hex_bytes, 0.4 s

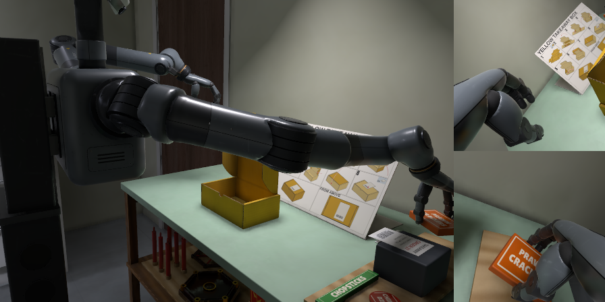R 527 354 808, 1 100 -2, 99 -1 14, 70, tips 17 5 124, 28 92 127, 6 90 125, -16 90 121. L -71 143 1323, 20 98 3, -96 20 -17, 40, tips 17 -19 124, 26 -75 125, 6 -75 124, -15 -75 121. Base. Camera 1261, 0 23 97, 100 -2 0

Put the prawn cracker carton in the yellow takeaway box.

8167A86E48008008006E280080080080080080080080080080080080080080080080080080095B800800800800800800800800800800800800800800800
